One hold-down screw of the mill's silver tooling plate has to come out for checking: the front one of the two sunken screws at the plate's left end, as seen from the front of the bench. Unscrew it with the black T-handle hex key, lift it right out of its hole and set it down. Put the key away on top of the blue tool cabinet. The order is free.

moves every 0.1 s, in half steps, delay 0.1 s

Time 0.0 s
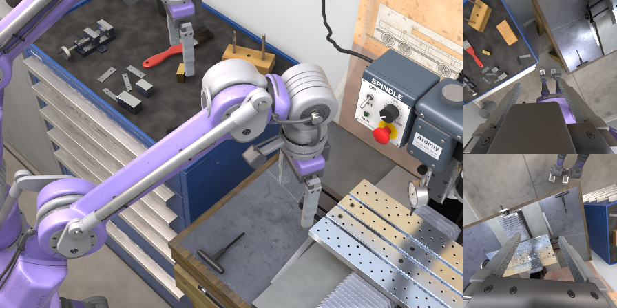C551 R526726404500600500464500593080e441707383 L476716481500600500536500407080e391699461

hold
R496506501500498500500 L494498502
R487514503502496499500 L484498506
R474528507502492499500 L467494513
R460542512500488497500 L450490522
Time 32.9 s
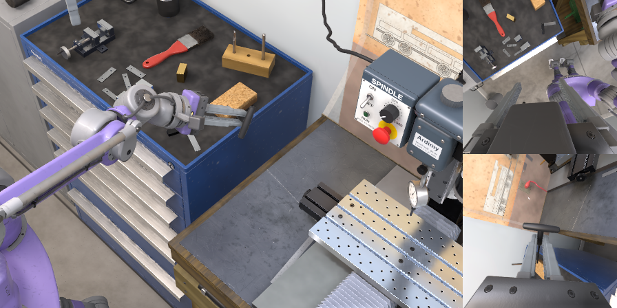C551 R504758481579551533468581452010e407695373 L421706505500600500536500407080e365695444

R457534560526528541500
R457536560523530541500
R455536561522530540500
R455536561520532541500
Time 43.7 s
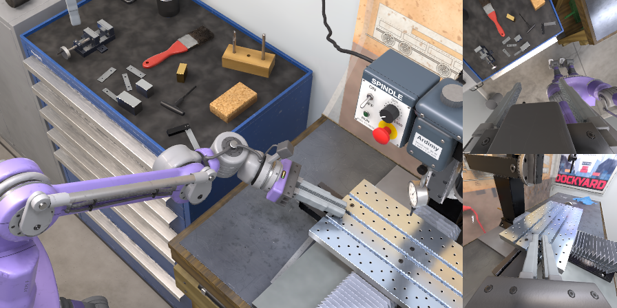C551 R554763427590535474472500404007e423700386 L421706505500600500536500407080e365695444

hold
hold
R500500500
hold
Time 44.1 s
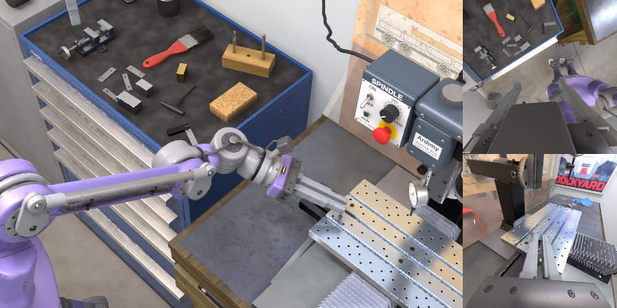C551 R554761427590534474472500404007e422699386 L421706505500600500536500407080e365695444

hold
R494498500502502506500
R484494500503502513500
R469494501508502525500
R457496500513504533500
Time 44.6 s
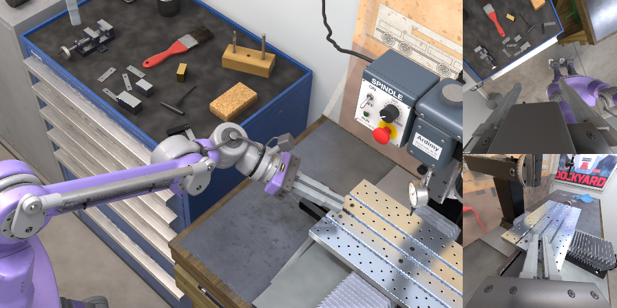C551 R551760427587541474471500404007e420699385 L421706505500600500536500407080e365695444

R446500499517504541500
R439506500518506548500
R435516502518506551500
R433528503521506551500
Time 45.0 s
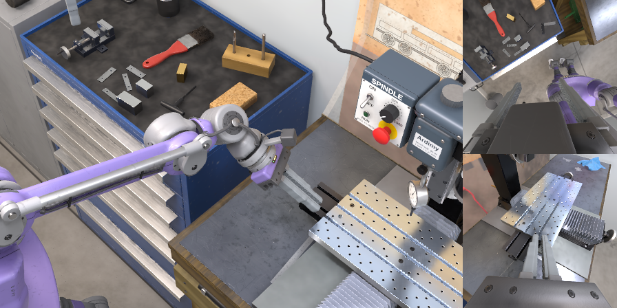C551 R539760427568570478467502406007e415697380 L421706505500600500536500407080e365695444

R432538504521506551500
R432546504521504551500
R430554503521504551500
R429560504519506552500
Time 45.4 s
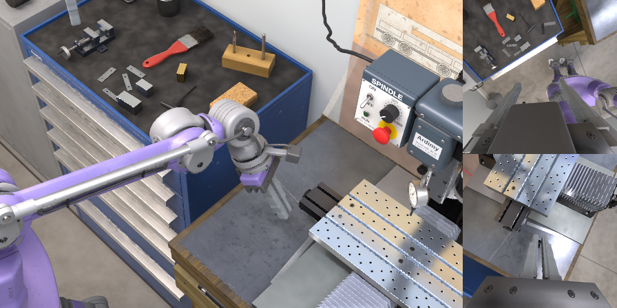C551 R524769427536593488463503407007e414696379 L421706505500600500536500407080e365695444

R430566505519506552500
R433568506520506549500
R443568505516504542500
R453564504513504533500
